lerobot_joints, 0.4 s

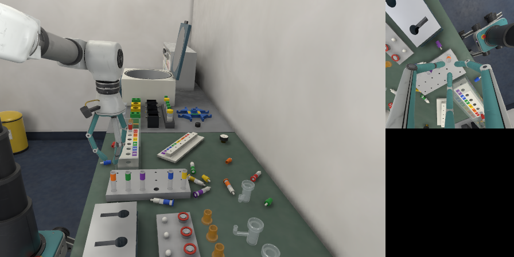R joints 80 48 -108 128 68 -74 -36, 431 -146 143, 0 1 -100, -49 87 1, 29, tips 0 -21 199, 18 11 199, -18 10 200. Torso joints 511. Base. Camera 569 -812 541, 13 91 -40, 99 -11 8
{"j1.pos": 79.6, "j2.pos": 48.5, "j3.pos": -107.6, "j4.pos": 127.7, "j5.pos": 68.1, "j6.pos": -74.4, "j7.pos": -36.0, "grip.pos": 17, "thumb_x.pos": 0.0, "thumb_y.pos": -20.9, "thumb_z.pos": 199.1, "index_x.pos": 18.0, "index_y.pos": 10.6, "index_z.pos": 199.0, "middle_x.pos": -18.3, "middle_y.pos": 10.3, "middle_z.pos": 199.5, "t1.pos": 510.7, "forward.pos": 0.0, "left.pos": 0.0, "turn_left.pos": 0.0}

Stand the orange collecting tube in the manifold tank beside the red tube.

{"j1.pos": 77.7, "j2.pos": 48.7, "j3.pos": -108.7, "j4.pos": 126.2, "j5.pos": 65.7, "j6.pos": -73.1, "j7.pos": -37.4, "grip.pos": 17, "thumb_x.pos": 0.0, "thumb_y.pos": -20.8, "thumb_z.pos": 198.8, "index_x.pos": 18.3, "index_y.pos": 10.2, "index_z.pos": 198.8, "middle_x.pos": -18.1, "middle_y.pos": 10.3, "middle_z.pos": 199.4, "t1.pos": 510.7, "forward.pos": 0.0, "left.pos": 0.0, "turn_left.pos": 0.0}
